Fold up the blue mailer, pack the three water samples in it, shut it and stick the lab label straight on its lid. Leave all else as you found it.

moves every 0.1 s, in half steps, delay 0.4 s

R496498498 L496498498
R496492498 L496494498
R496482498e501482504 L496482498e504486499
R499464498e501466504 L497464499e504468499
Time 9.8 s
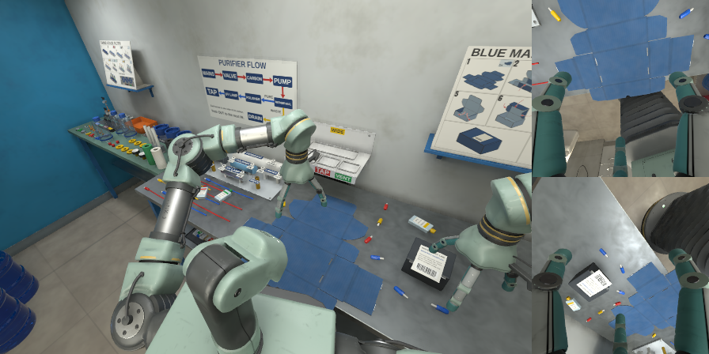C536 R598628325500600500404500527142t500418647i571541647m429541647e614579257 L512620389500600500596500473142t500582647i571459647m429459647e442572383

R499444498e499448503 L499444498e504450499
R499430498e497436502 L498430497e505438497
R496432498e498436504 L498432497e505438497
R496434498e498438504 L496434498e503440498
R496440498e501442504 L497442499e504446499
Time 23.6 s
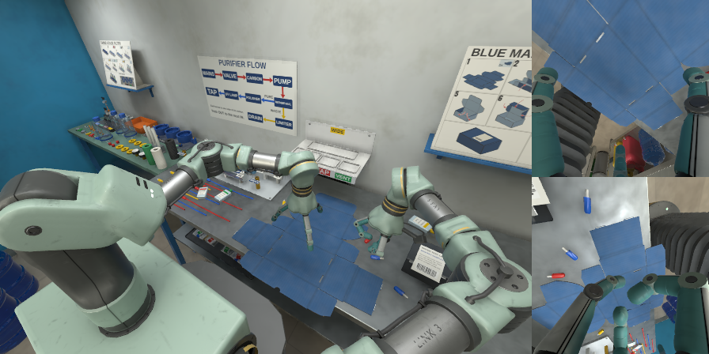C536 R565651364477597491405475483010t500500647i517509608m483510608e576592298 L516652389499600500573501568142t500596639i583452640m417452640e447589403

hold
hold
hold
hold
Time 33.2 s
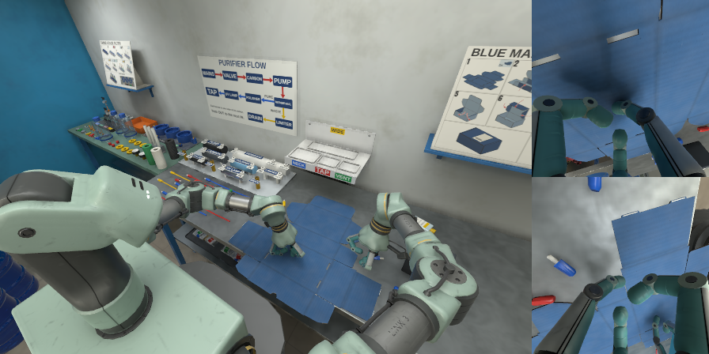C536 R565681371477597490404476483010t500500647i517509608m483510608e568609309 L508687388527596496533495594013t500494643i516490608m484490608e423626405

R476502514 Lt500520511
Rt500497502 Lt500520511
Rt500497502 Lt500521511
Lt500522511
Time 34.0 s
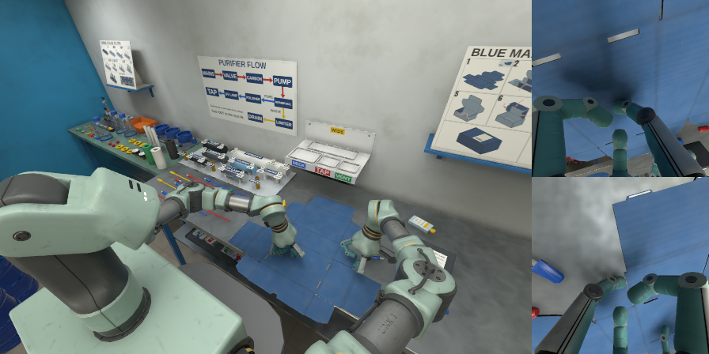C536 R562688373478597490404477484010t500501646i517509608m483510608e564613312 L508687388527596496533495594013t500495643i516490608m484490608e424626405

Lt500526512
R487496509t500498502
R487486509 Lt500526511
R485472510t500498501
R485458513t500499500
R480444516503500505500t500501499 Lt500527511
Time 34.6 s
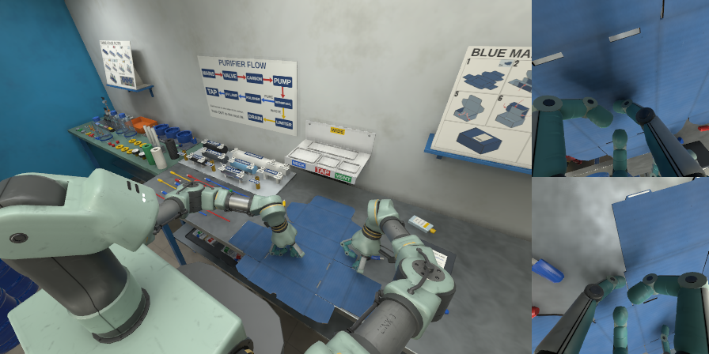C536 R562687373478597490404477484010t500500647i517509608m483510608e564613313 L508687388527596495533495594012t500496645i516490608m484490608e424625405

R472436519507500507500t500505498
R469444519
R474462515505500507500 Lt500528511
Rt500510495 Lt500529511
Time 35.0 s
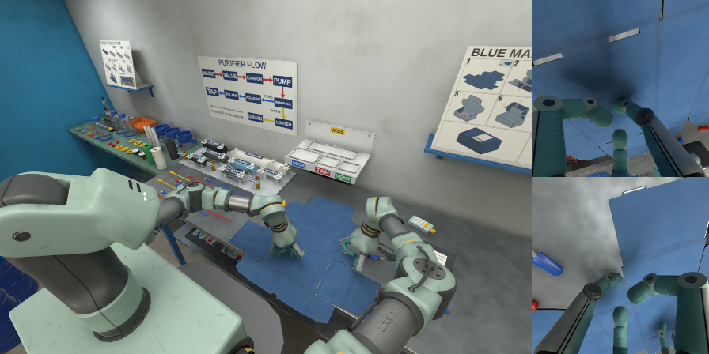C536 R560685374478597490404477484015t500493651i517509608m483510608e564612313 L508687388527596495533495594012t500496644i516490608m484490608e424625405

Rt500511494
Rt500512494
Rt500513493 Lt500529512
R487504502t500513493
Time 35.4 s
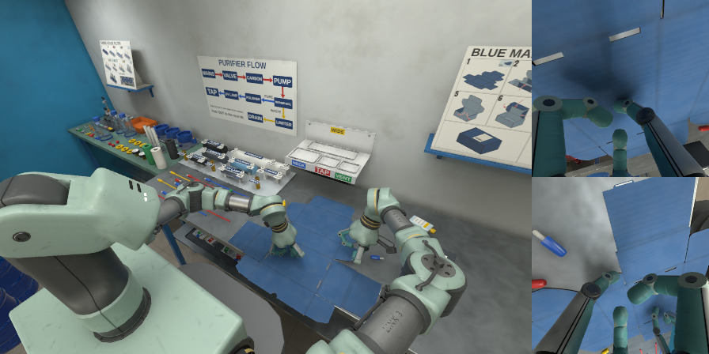C536 R558676376476597493404475484016t500490652i517509608m483510608e566607312 L508687388527596495533495594011t500497645i516490608m484490608e424625405

Rt500508496
Rt500498501
R507498495501502502500t500495503
R523496484504506502500 Lt500530512
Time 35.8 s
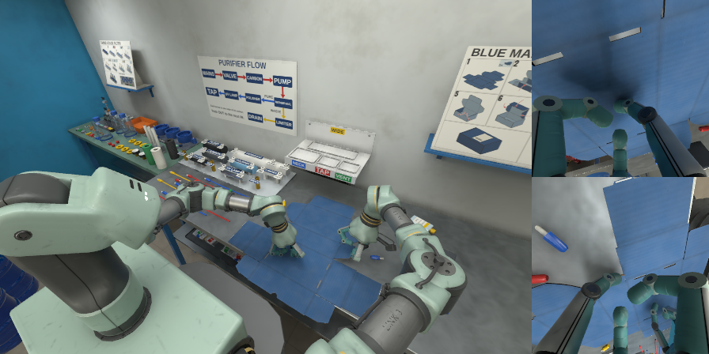C536 R557675377475597493405474484011t500498648i517509608m483510608e566607312 L508687388527596495533495594011t500497644i516490608m484490608e424625405

R540506477507518503500
R555536481511538502500
R554564490514554503500
R539576493518566502500
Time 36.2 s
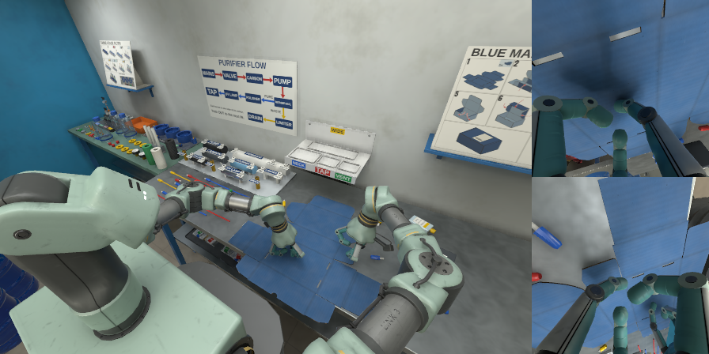C536 R556676377475596493405474483011t500503645i517509608m483510608e566607313 L508687388527596495533495594011t500498644i516490608m484490608e424626405

R518564498518564502500
R493540507516546501500
R475514517
R464498525 Lt500530512
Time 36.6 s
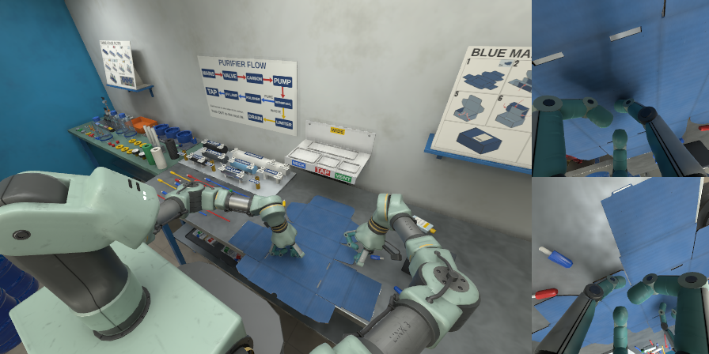C536 R563680375473596501404473497010t500500646i517509608m483510608e569611306 L508687388527596495533495594011t500498644i516490608m484490608e424626405

R457480530
R456458531
R451440534
R442438540
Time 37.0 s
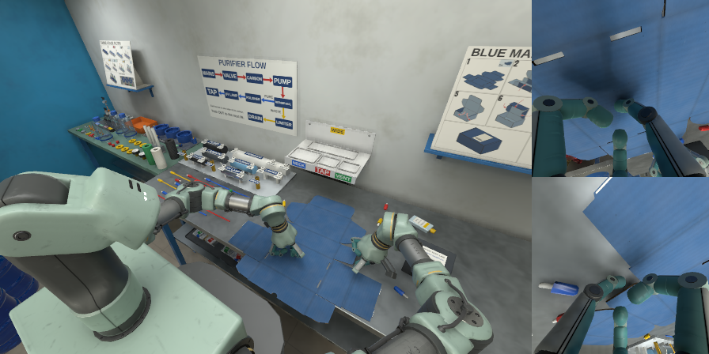C536 R564687376475595517407471521010t500500646i517509608m483510608e571619297 L508687388527596495533495594010t500498644i516490608m484490608e424625405

R429450549
R421478554
R421506554
R428532550t500502499
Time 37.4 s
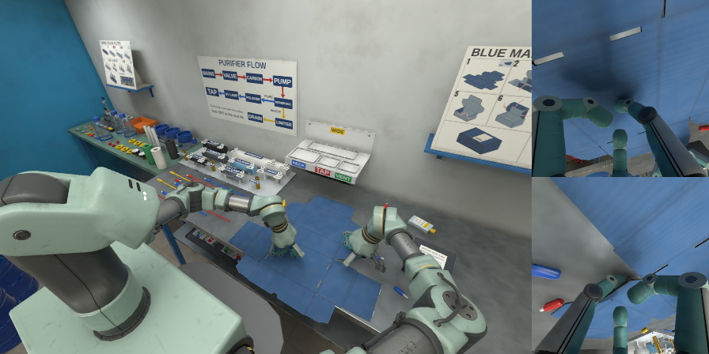C536 R557683380475595518407471522010t500499647i517509608m483510608e570618300 L508687388527596495533495594011t500498644i516490608m484490608e424625405

R441550541
R459560528t500503499
R475556517
R487540509
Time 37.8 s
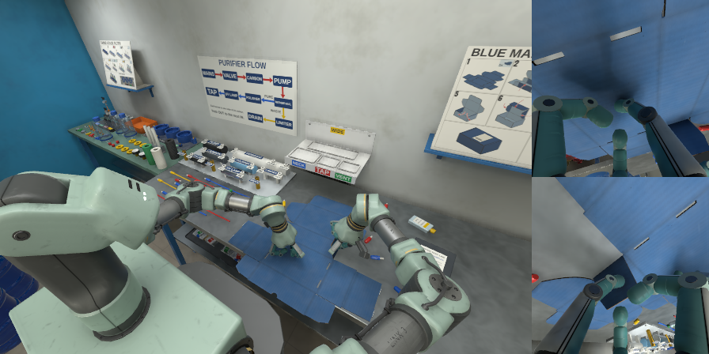C536 R546678388475595518407471522011t500499647i517509608m483510608e566616308 L508687388527596495533495594010t500498645i516490608m484490608e424625405

R495502503
R496450501t500496503
R502402492497500499500t500494503
R517370471497500495500t500495502
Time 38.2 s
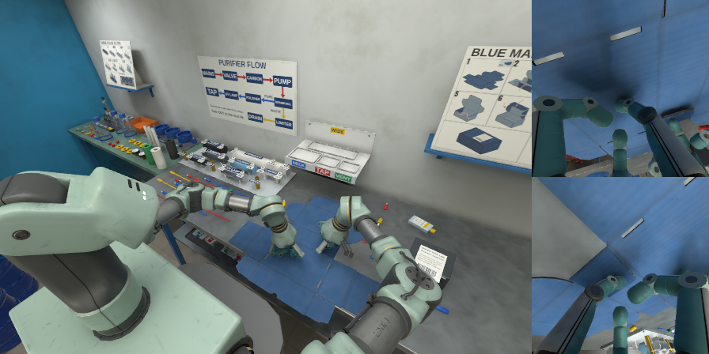C536 R538684393475595517407471522010t500501646i517509608m483510608e560621314 L508687388527596495533495594010t500498645i516490608m484490608e424625405

R533380438494500492500
R551420402491500487500t500499500
R557462371487500485500t500501500e563468405
R545496350487500485500
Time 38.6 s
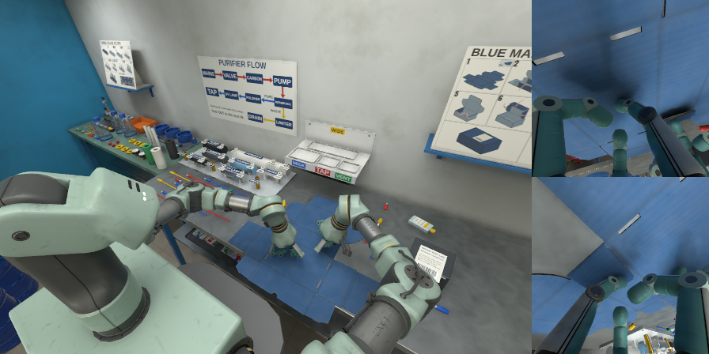C536 R537681394475595518407471522011t500502646i517509608m483510608e561618314 L508687388527596495533495594010t500498645i516490608m484490608e424625405

R520518343489500488500
R492532338 Lt500530512
R472540340
R459544339
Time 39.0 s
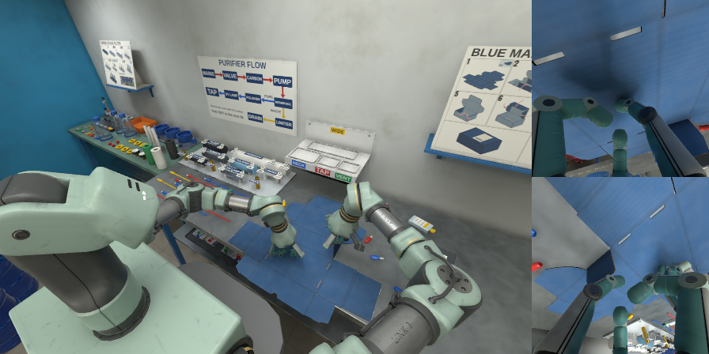C536 R544666382481597514405478523010t500499647i517509608m483510608e570608305 L508687388527596495533495594010t500498645i516490608m484490608e424625405

R454554349
R459576373
R467594403
R480596443
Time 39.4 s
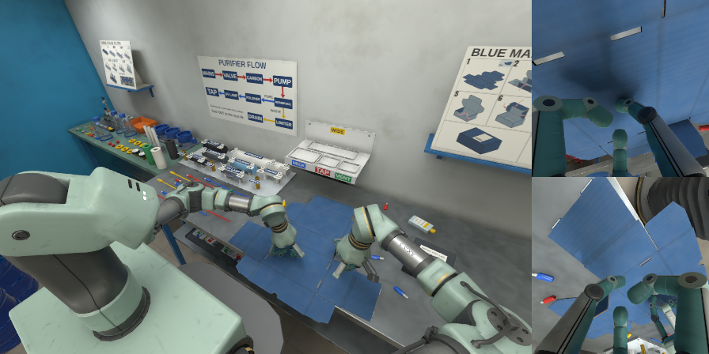C536 R545670357486599510404484524010t500500647i517509608m483510608e578610286 L508687387527596495533495594010t500498645i516490608m484490608e424625405

R485582474
R484556499
R479532512501500502500 Lt500529512
R469512522505500507500
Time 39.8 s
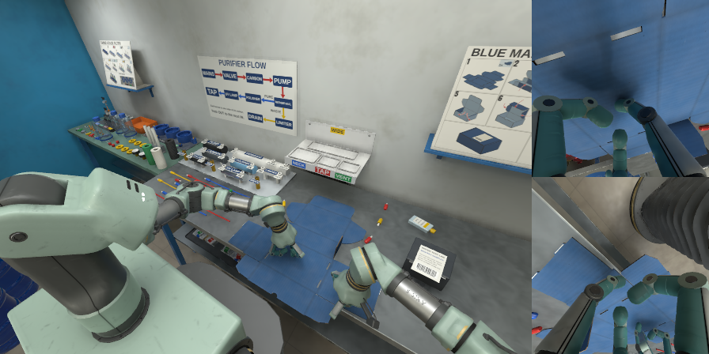C536 R539680336486599510404484524010t500500647i517509608m483510608e580616269 L508687387527596495533495594010t500499645i516490608m484490608e424625405

R465494524508500512500
R469472522512500518500 Lt500531511
R480462516514500520500 Lt500531511
R490468510 Lt500532511
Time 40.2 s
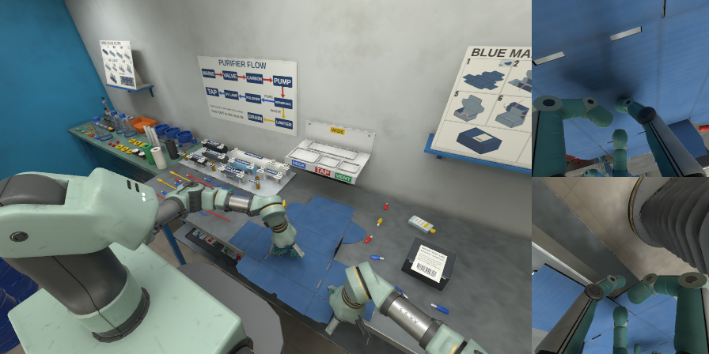C536 R536690333486599510404484524010t500500647i517509608m483510608e578622267 L508687388527596495533495594010t500498645i516490608m484490608e424625405

hold
Rt500501499
R499498503501500502500 Lt500530511
R501498502
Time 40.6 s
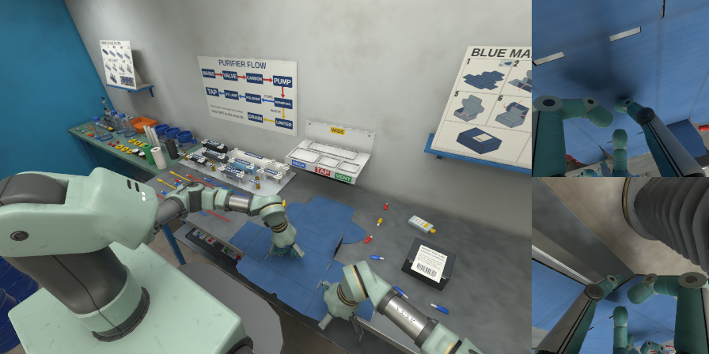C536 R531689336479597515406476523010t500499647i517509608m483510608e578624267 L508687388527596495533495594011t500498645i516490608m484490608e424625405

Rt500502499
R496488505e503492508
R483464514e506482523
R468444527 Lt500529512
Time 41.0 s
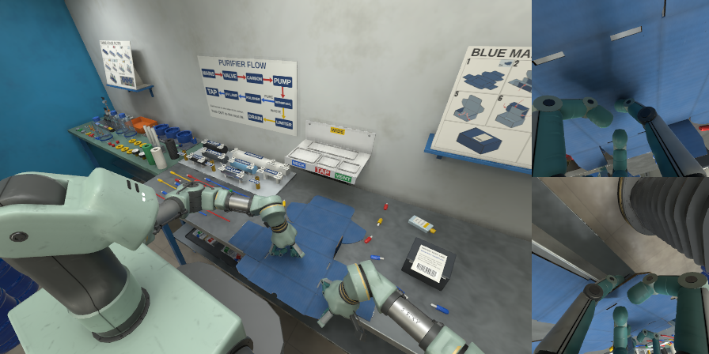C536 R530686337475595517407472522010t500499647i517509608m483510608e578624266 L508687387527596495533495594010t500499645i516490608m484490608e424625405

R448440541
R433452551 Lt500528512
R423478558
R423506558t500502499
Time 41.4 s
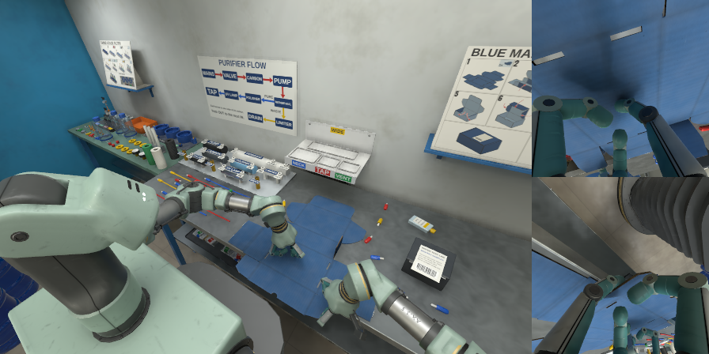C536 R530685337475595518407471522010t500500647i517509608m483510608e578623266 L508687387527596495533495594010t500499644i516490608m484490608e424626405

R429534552
R442552543
R457560530
R474556518
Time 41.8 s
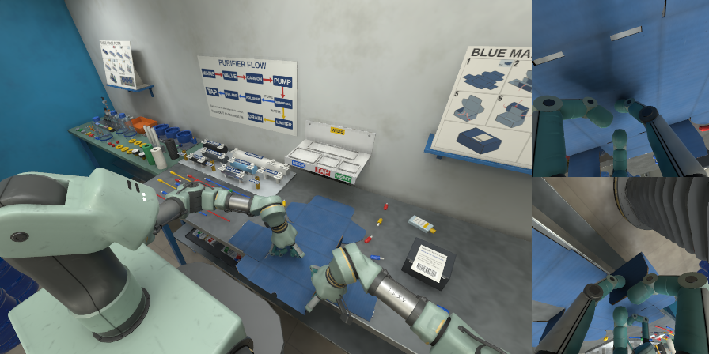C536 R521677344475595518407472522010t500500647i517509608m483510608e577622278 L508687387527596495533495594010t500499644i516490608m484490608e424626405

R486540507 Lt500528513
R495502503t500499501
R500448500t500496503
R509400499t500495503e523434516
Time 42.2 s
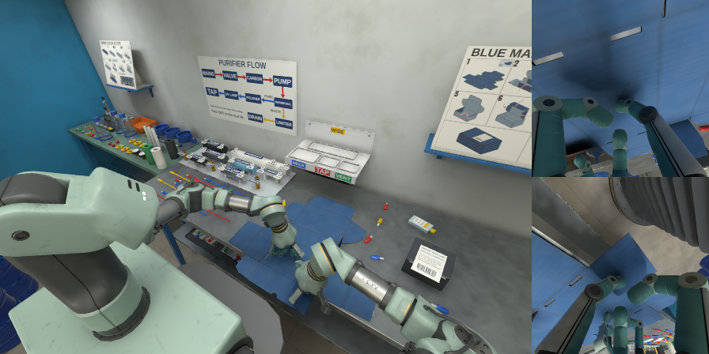C536 R511683351475595517407472522010t500501646i517509608m483510608e571628288 L508687388527596495533495594010t500499644i516490608m484490608e424626405

R529370497498500497500t500495503e532410512
R562378491494500492500
R600416487489498488500t500499500
R634458483487496485500 Lt500530511
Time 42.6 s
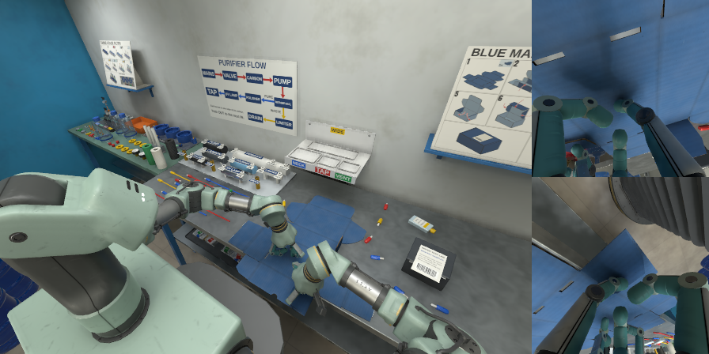C536 R509685352475595518407471522012t500503645i517509608m483510608e570630290 L508687388527596495533495594011t500497646i516490608m484490608e424625405

R653494479485490486500t500501499
R663518475486480490500
R661536469485468496500 Lt500531511
R660548465487458502500
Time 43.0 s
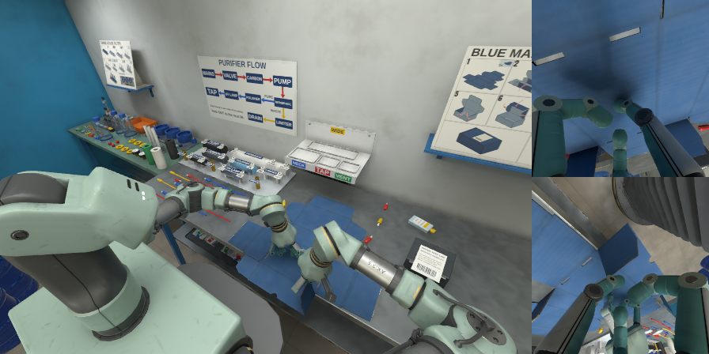C536 R517667352478596516406475523010t500499647i517509608m483510608e575616290 L508687388527596495533495594011t500497646i516490608m484490608e424625405

R656554463487450506500
R652562463488450508500 Lt500531511
R635576467490454510500 Lt500531511
R608584474491462508500 Lt500532511
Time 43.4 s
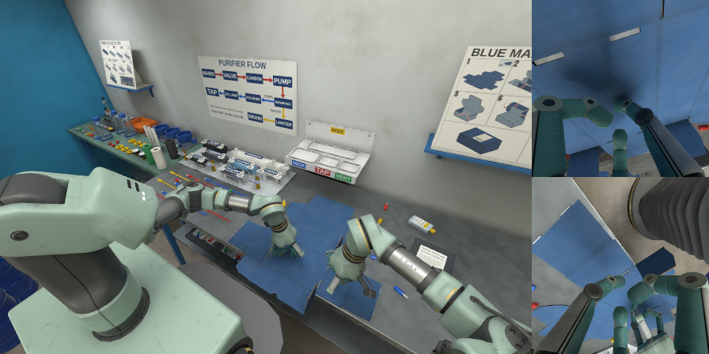C536 R541668348483598507403482516010t500500646i517509608m483510608e580609281 L508687388527596495533495594011t500497646i516490608m484490608e424625405

R567576485495474506500
R533558494 Lt500531510
R507532503
R490514510
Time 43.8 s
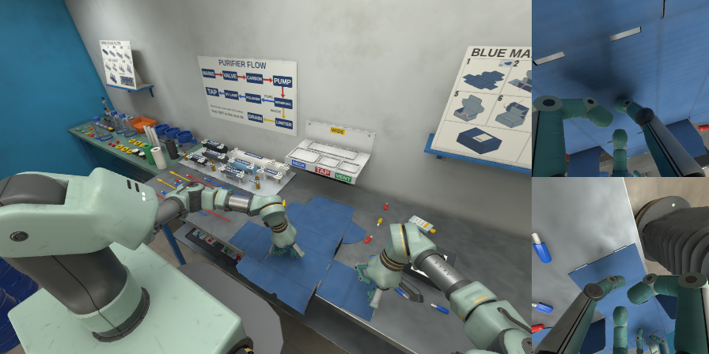C536 R564678342479598495403479493010t500500646i517509608m483510608e581607276 L508687388527596495533495594011t500498646i516490608m484490608e424625405

R479504515t500499501 Lt500528511
R473500517
R479500515t500497502 L498536497t500527511
R487494509 Lt500526512
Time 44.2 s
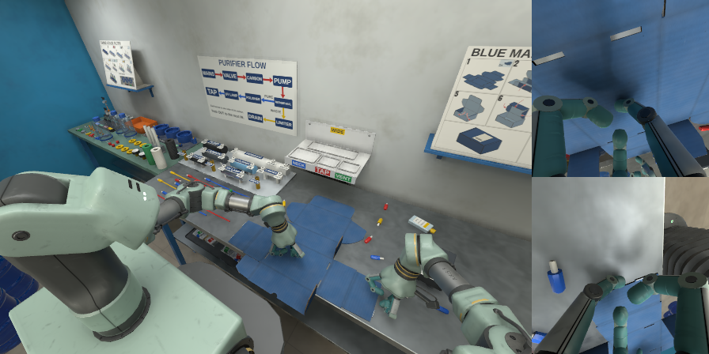C536 R572688340477597490405476483010t500501646i517509608m483510608e580611279 L508687387527596495533495594010t500499644i516490608m484490608e424625405

R488486508t500497502 Lt500526512
R488472511
R486456512
R483442517504500502500 Lt500525512
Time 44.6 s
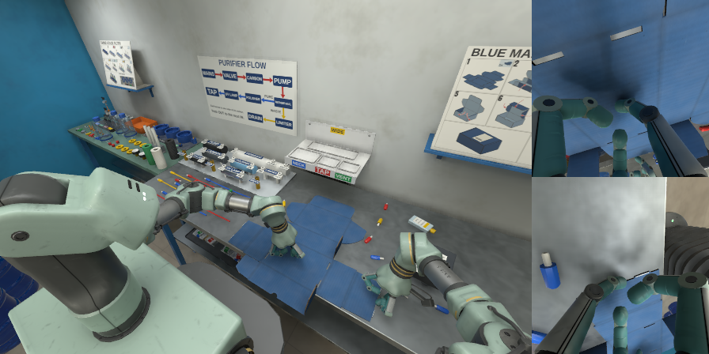C536 R570688341477597490404476483011t500502645i517509608m483510608e579611280 L508687387527596495533495594010t500499644i516490608m484490608e424626405

R478434520507500507500t500504498
R469434526510502510500t500505498
R462440529510502515500t500506497
R460452530510502515500t500507497
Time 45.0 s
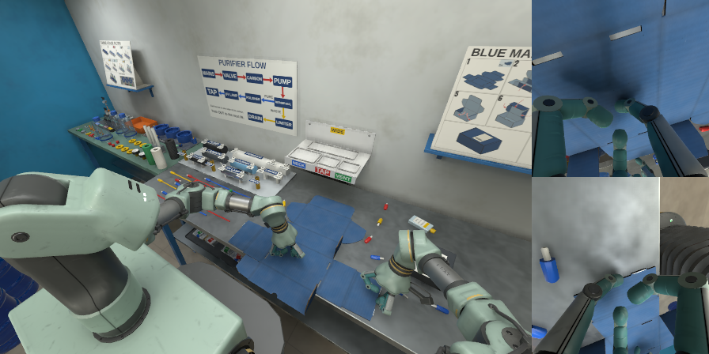C536 R569686342477597490404476483012t500497649i517509608m483510608e580610280 L508687388527596495533495594010t500499643i516490608m484490608e424626405

R467470523t500506497
Rt500505497
Lt500524513
hold
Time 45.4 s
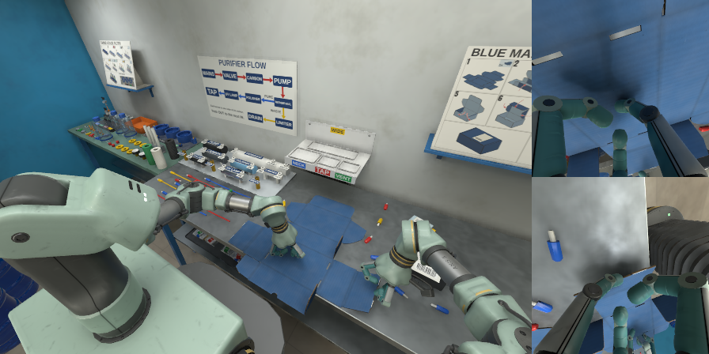C536 R566675344474596493405473483012t500497649i517509608m483510608e581606279 L508687388527596496533495594010t500499643i516490608m484490608e424626405

hold
R493502500t500501500 Lt500528512
Rt500500501
R502500496
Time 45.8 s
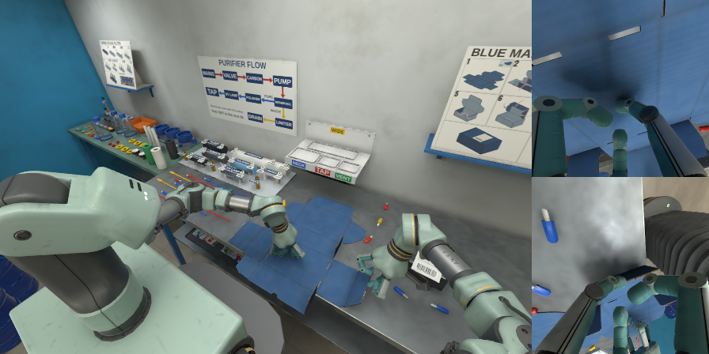C536 R563671347470595497406470482011t500502646i517509608m483510608e581605280 L508687388527596495533495594011t500498643i516490608m484490608e424626405

R520496486497506495500t500499501 Lt500529512
R536502478497512492500
R543524475500522493500
R543550475504530495500t500499500
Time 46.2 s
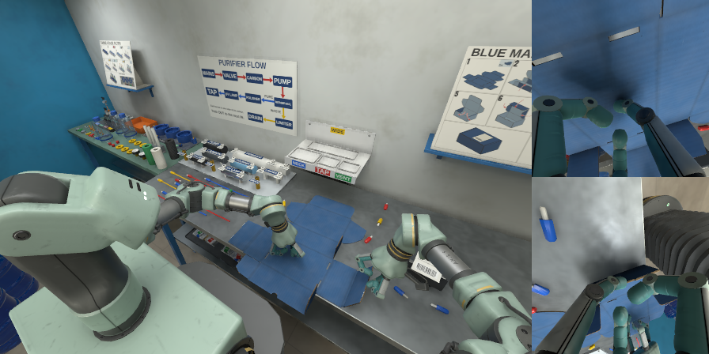C536 R563671347469595497406469482011t500502645i517509608m483510608e581605280 L508687388527596495533495594011t500497645i516490608m484490608e424625405

R542570473506534498500 Lt500527510
R536576475509540499500
R525572480514552500500 Lt500527510
R509560492516554501500 Lt500531511
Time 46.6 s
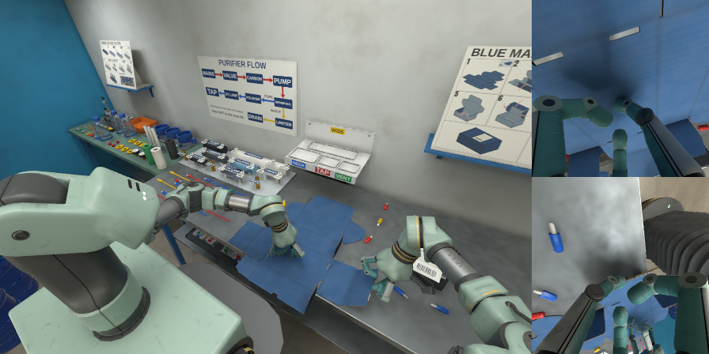C536 R566672344472596497405472487010t500501647i517509608m483510608e581605277 L508687388527596495533495594011t500497646i516490608m484490608e424625405

R489538505513542501500
R473516517
R459502528501510497500
R454486532497502495500
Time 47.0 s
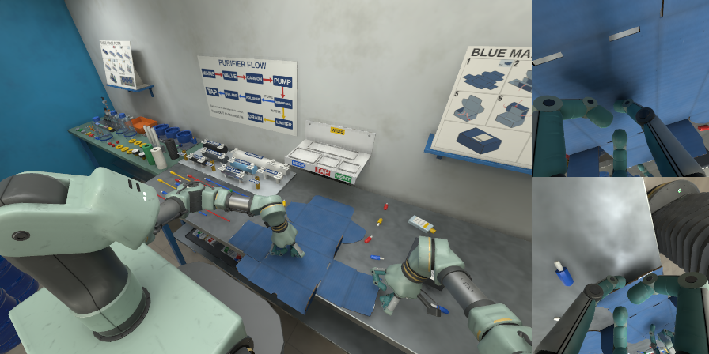C536 R572683341473596507404473506010t500500646i517509608m483510608e581612269 L508687388527596495533495594011t500497645i516490608m484490608e424625405

R455460533
R456436531 Lt500529511
R447424536
R439420542498500497500
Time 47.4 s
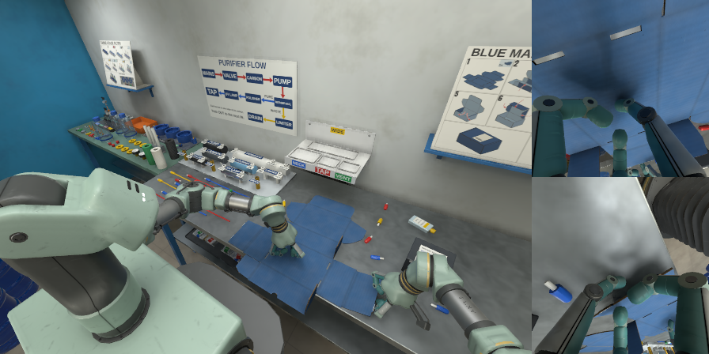C536 R570688342475595517407472522010t500501646i517509608m483510608e580616264 L508687387527596495533495594010t500499645i516490608m484490608e424625405

R434416545495500493500
R429416549493500490500
R423422553t500503499
R413434560
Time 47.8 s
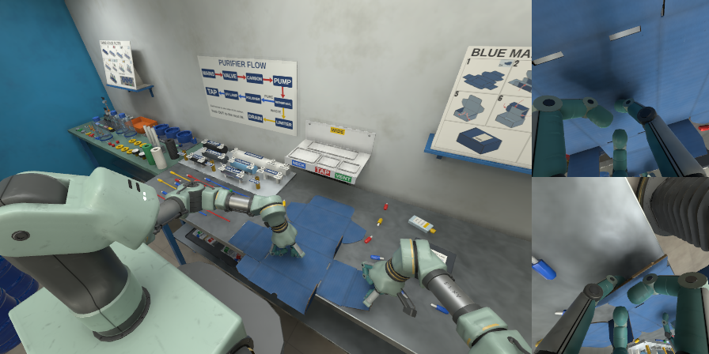C536 R563680347477596515406474522010t500500647i517509608m483510608e581614269 L508687388527596495533495594010t500498645i516490608m484490608e424625405

R405450566t500507497
R397468573t500513495e470488598
R392488577t500517493i502497499 Lt500528511
R408488568t500524490i503495500
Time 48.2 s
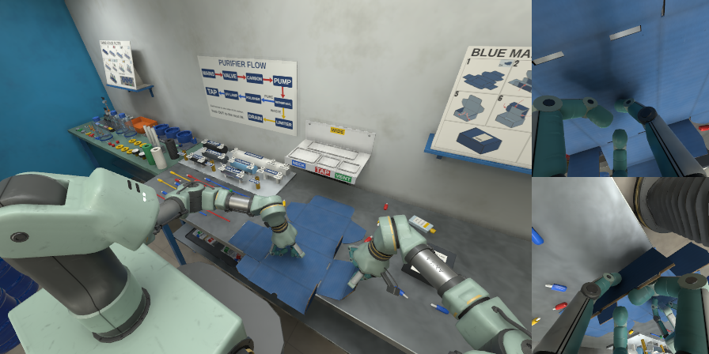C536 R553667354481597513405479523015t500492650i516511608m483510608e580608279 L508687387527596495533495594010t500499645i516490608m484490608e424625405

R455454533t500514493i501497500 Lt500527511
R504416495t500507495i500499500 Lt500528511
R541392467t500505497
R563398444500500500500t500503498
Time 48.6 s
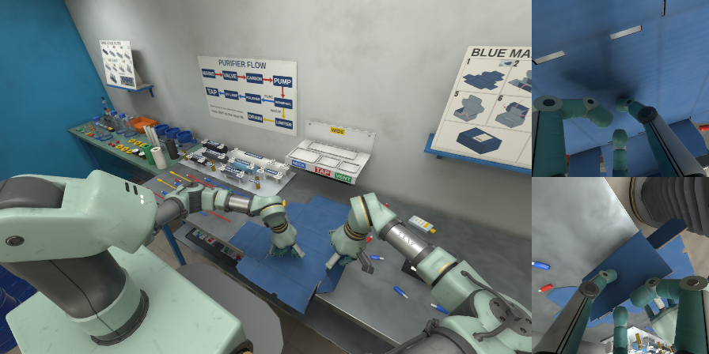C536 R538660363483598512405480524014t500494650i516512608m483510608e577605293 L508687387527596496533495594010t500499645i516490608m484490608e424625405

R581426427498500497500
R592456415497500495500t500494503
R599478405495500493500t500491505
R590490411495500493500 Lt500527512
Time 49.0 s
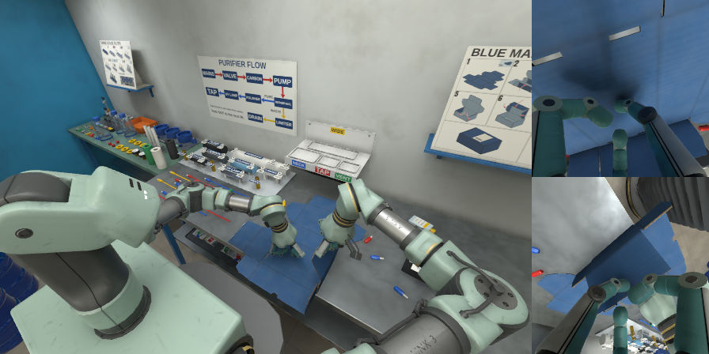C536 R534651366482598512405479523015t500508642i517509608m483510608e576599296 L508687388527596495533495594011t500498644i516490608m484490608e424626405

R562496435495500496500 Lt500526512
hold
Lt500527512
hold
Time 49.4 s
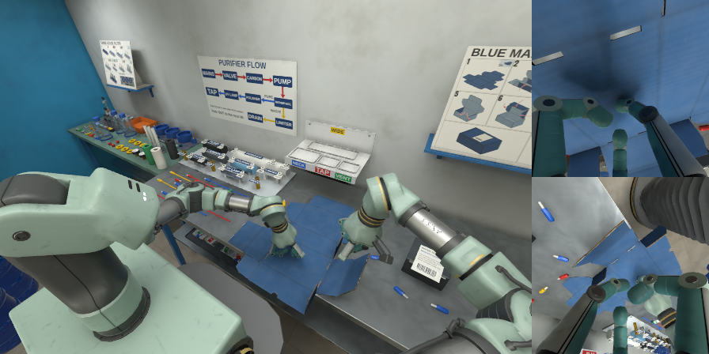C536 R548641354484598512404482523013t500505644i517509608m483510608e581592282 L508687388527596495533495594010t500499644i516490608m484490608e424626405

hold
hold
hold
R503500501
